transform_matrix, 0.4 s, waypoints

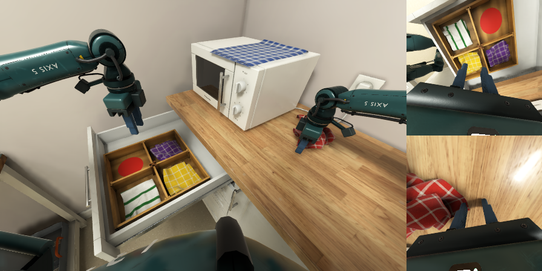R 561 -302 163, 1 0 -100, -87 48 -1, 34. L 437 261 300, 1 1 -100, 100 10 1, 31. Base. Head 8 42. Camera 112 12 584, 74 10 -67, 14 -99 0
right matrix: -0.485 -0.875 0.010 0.561 -0.875 0.485 -0.001 -0.302 -0.004 -0.009 -1.000 0.163; gripper: 0.034
left matrix: -0.095 0.995 0.007 0.437 0.995 0.095 0.008 0.261 0.007 0.008 -1.000 0.300; gripper: 0.031
base: 0.000 0.000 0.000
head: 0.141 0.735

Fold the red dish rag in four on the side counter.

right matrix: -0.485 -0.875 -0.009 0.564 -0.875 0.485 0.006 -0.304 -0.001 0.010 -1.000 0.170; gripper: 0.031
left matrix: -0.095 0.995 0.007 0.437 0.995 0.095 0.008 0.261 0.007 0.008 -1.000 0.299
head: 0.144 0.733
